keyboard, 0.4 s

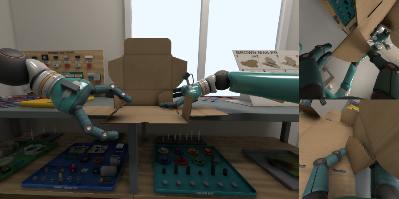R 53 77 454, -92 38 10, -4 -34 94, 26, tips 0 -16 144, 12 31 148, -12 23 147. L -77 80 284, 86 48 19, 26 -72 65, 87, tips 0 53 145, 12 -50 146, -12 -51 147. Base. Head 2 8. Camera 896, 0 14 99, 100 0 0

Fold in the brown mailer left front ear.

R> x15 L> d1 r18 w20 i1 x1 thumb 0 -1 1
